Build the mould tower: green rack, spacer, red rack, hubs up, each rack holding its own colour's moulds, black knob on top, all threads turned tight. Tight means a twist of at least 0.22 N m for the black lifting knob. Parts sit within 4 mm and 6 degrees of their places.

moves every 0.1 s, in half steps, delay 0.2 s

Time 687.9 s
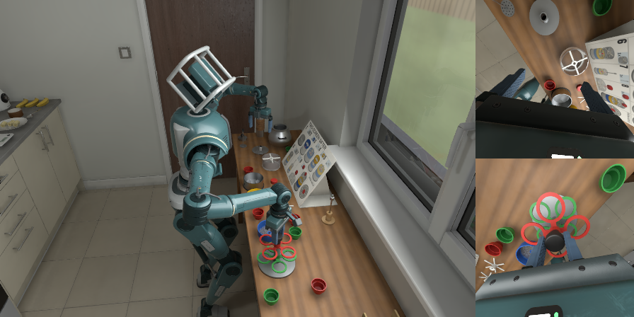C532 R532730473501600500425500433035e464663443 L525707660500600500583500444110e471665710

R501500502500620500500
R501500502500620500500
R501500502500620500500
R501500502500618500500
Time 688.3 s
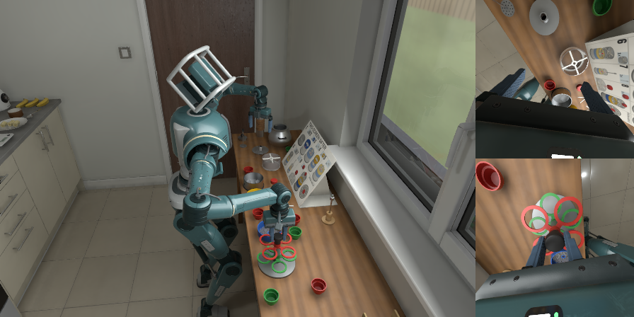C532 R532730473501600500401501512035e464663443 L525707660500600500583500444110e471664710

R501500502500620500500
R501500502500620500500e499504498
R501500502500620500500
R501500502500618500500
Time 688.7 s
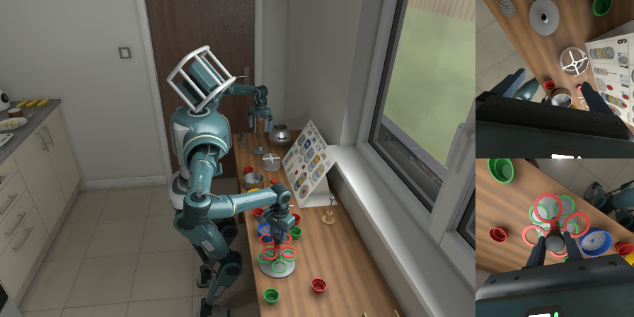C532 R532730473500600500443501582035e464663443 L525707660500600500583500444110e471664710

R501500502500620500500
R501500502500620500500
R501500502500620500500
R501500502500620500500e499504498
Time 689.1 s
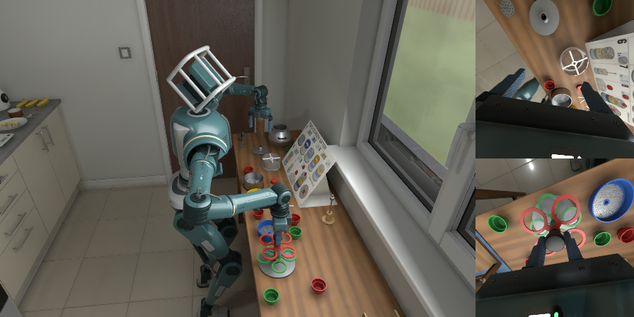C532 R532730473500600500523500597035e464663443 L525707660500600500583500444110e471664710

R501500502500620500500
R501500502498620501500
R501500502498620501500
R501500502500618500500
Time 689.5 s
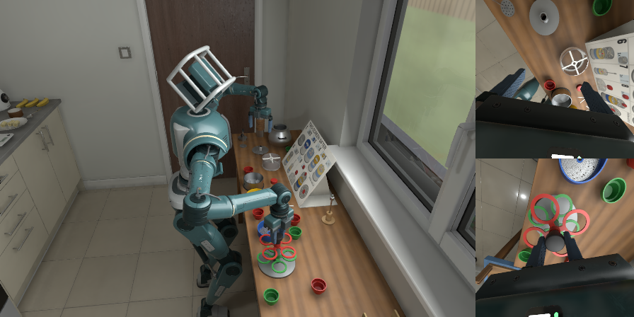C532 R532730473500600500588500547035e464663443 L525707660500600500583500444110e471664710

R501500502500618500500e502504499
R501500502500618500500
R501500502500610500500
R501500502500572500500
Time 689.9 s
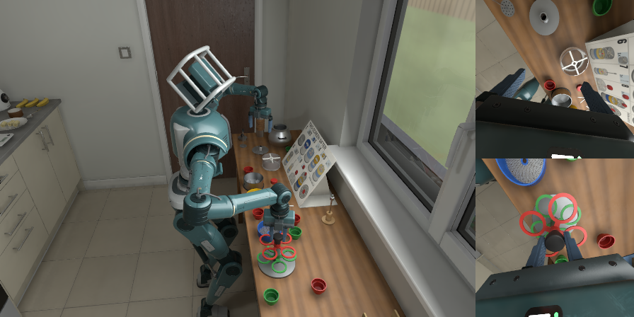C532 R532730473500600500594500465035e464664443 L525707660500600500583500444110e471665710

R501500502500530500500
hold
hold
R501500502502498499510
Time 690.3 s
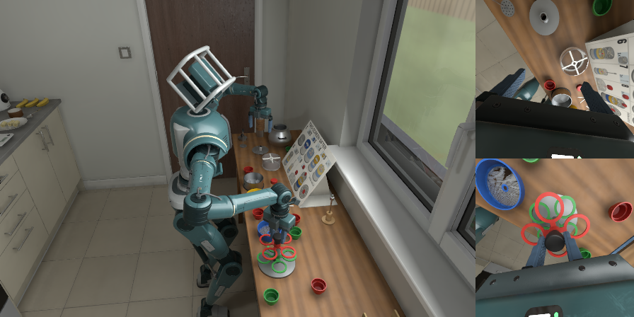C532 R532730473500600499578500437035e464664443 L525707660500600500583500444110e471665710

R501500502502498499509
hold
hold
R499500498500492500500
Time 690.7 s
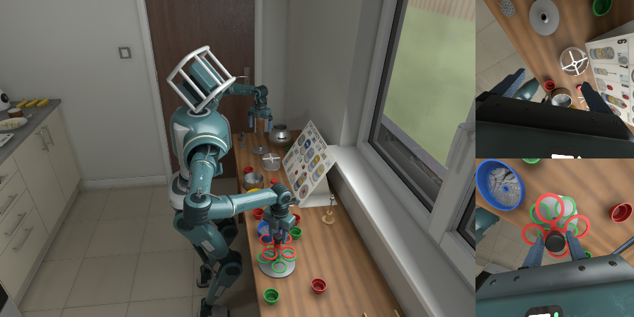C532 R532730474500600500578500438044e464664443 L525707660500600500583500444110e471665710

R499500498500454500500
R500500500500412500500
R500500500500388500500
R500500500500382500500e501506497
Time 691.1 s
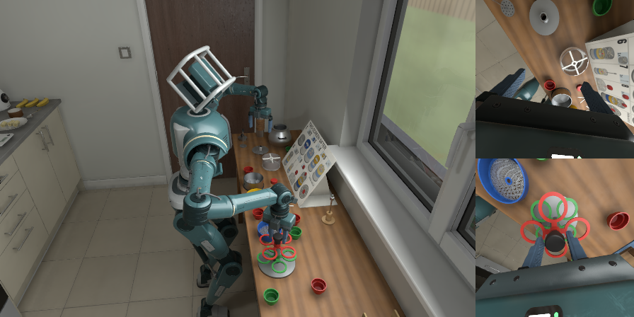C532 R532730473500600500593500465044e464663443 L525707660500600500583500444110e471665710

R500500500500380500500
R500500500500380500500
R500502500500382500500
R500500500502382499500
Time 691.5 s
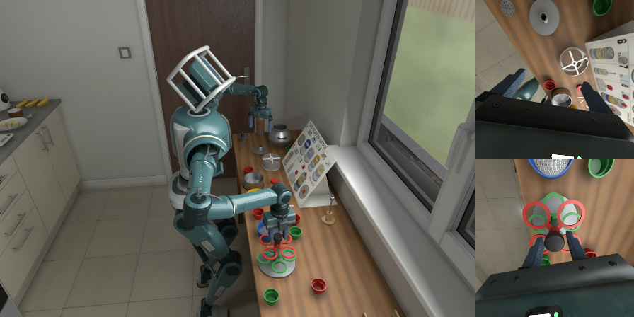C532 R532730473500600500589500546044e464664443 L525707660500600500583500444110e471664710

R500500500502382499500
R500500500500382500500
R500500500500382500500e504508498
R500500500500382500500
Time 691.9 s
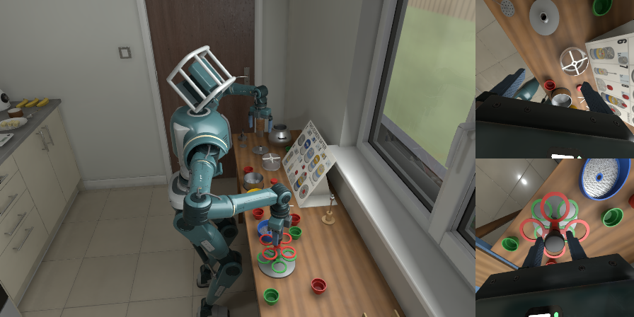C532 R532730473500600500514500599044e464663443 L525707660500600500583500444110e471664710

R500500500500382500500
R500500500500382500500
R500500500501382502500
R500500500501382502500
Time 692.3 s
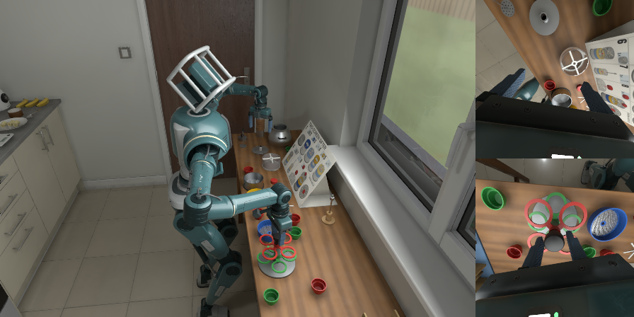C532 R532730473500600499444501583044e465664443 L525707660500600500583500444110e471664710

R500500500500382500500
R500500500502382499500
R500500500502382499500
R500500500501382502500e499506498
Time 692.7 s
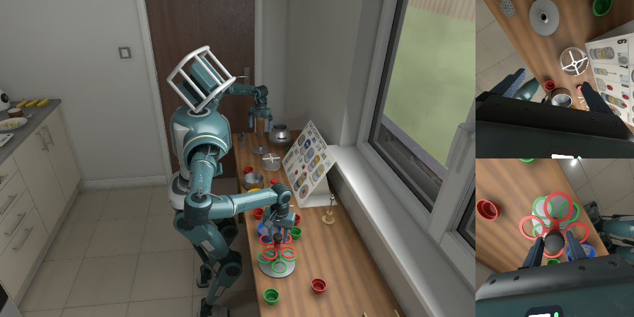C532 R532730473500600499401500513044e465663443 L525707660500600500583500444110e471664710

R500500500500382500500
R500500500500380500500
R500500500500382500500
R500500500501382502500
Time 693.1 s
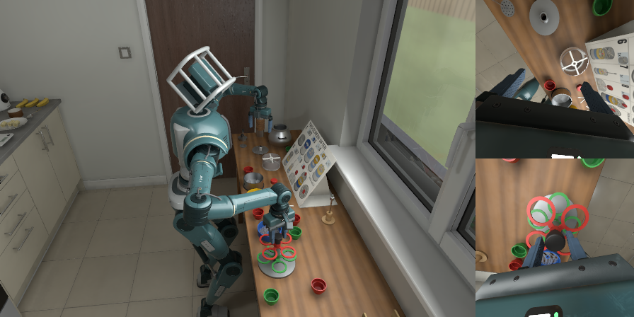C532 R532730473501600499432500427044e464664443 L525707660500600500583500444110e471665710

R500500500501382502500
R500500500502390499488
R500500500502428499500
R500500500500470500500
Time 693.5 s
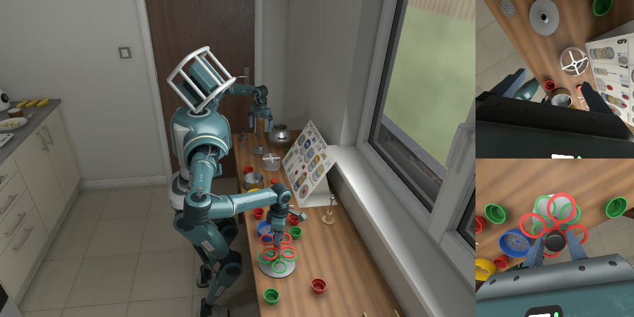C532 R532730473501600500497500400042e464663443 L526707660500600500583500444110e471665710

hold
R501500502500508500500
R501500502500548500500
R501500502500590500500e501508497
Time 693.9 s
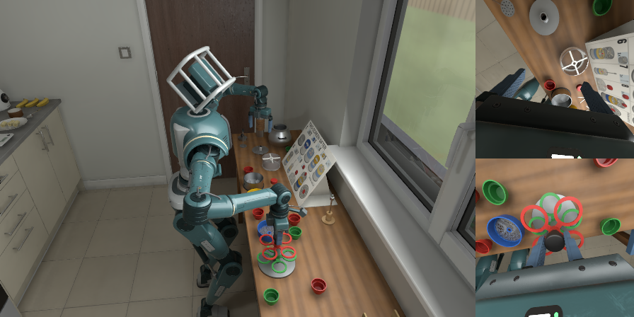C532 R532730473500600500505500400035e464663443 L525707660500600500583500444110e471665710

R501500502500614500500
R501500502498618501500
R501500502498620501500
R501500502500618500500
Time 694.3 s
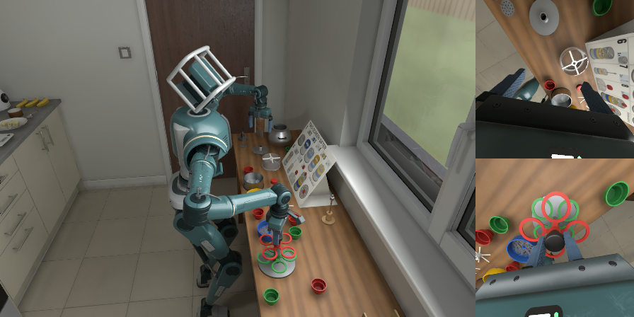C532 R532730473500600499440500420035e464664443 L525707660500600500583500444110e471665710

R501500502499618498500
R501500502499618498500
R501500502500618500500
R501500502500620500500e501506497
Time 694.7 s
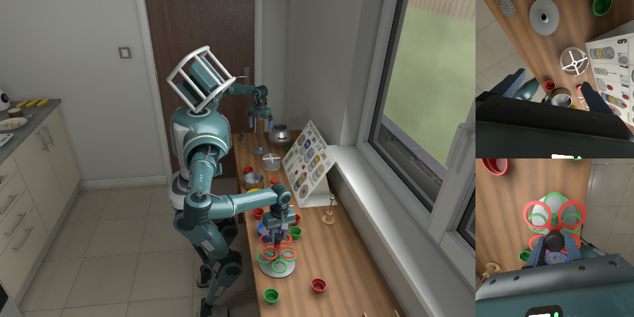C532 R532730473500600499400500491035e465663443 L525707660500600500583500444110e471665710

R500500500500618500500
R500500500499618498500
R500500500499618498500
R501500502500618500500
